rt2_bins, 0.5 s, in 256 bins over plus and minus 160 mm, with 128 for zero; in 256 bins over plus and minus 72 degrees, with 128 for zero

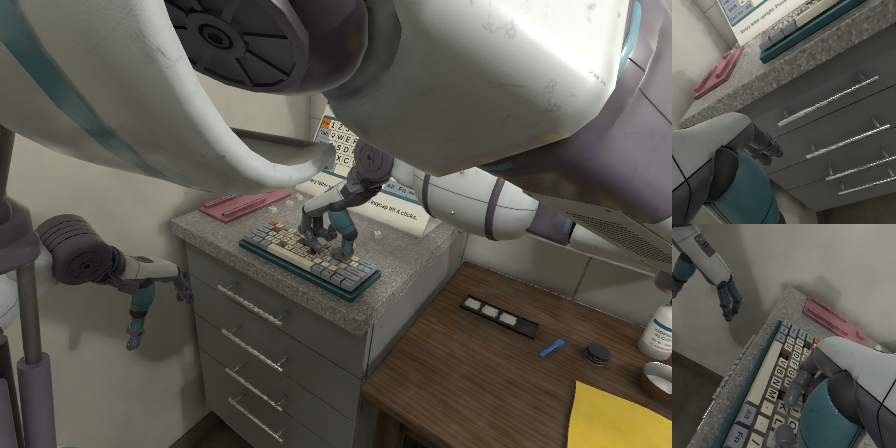R 472 -79 908, -3 -9 -100, 33 94 -9, 11, tips 24 35 134, 26 79 135, 8 54 91. L 292 200 783, 2 2 -100, -100 1 -2, 119, tips 22 14 152, 30 -130 154, 6 -130 154. Base. Camera -162 -305 1332, 84 28 -47, 35 -93 7

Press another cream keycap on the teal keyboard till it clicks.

0 127 123 118 125 129 128 237 128 129 127 128 128 128 128 128 130 128 128 128 128 128 128 0 128 128 128 128 128 128 128 128 128 128 128 128
